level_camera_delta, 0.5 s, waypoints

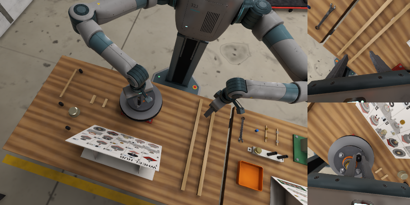R -27 852 366, 0 100 0, -92 0 -39, 18. L 371 865 333, 0 100 0, -81 0 -59, 80. Base. Camera 1044, 6 92 39, 100 -6 0

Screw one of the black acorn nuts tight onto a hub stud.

R494508507501480500482 L500500499500500500500 B500500500
